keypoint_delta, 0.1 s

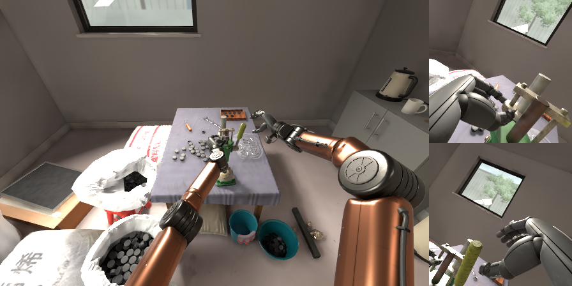R 171 418 671, -54 64 54, -10 -69 72, 50, tips 12 8 105, 18 71 105, 3 71 105, -10 72 102. L 27 550 754, 52 22 83, 85 0 -53, 6, tips 12 -26 103, 13 -52 104, 5 -36 61, -8 -34 54. Camera 881, 0 61 79, 100 0 0

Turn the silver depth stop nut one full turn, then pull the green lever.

R500500500501503498500497504t500500500i500500500m500500500r500500500 L493501506508499493519499490t504475489i503520490m500500497r500500499
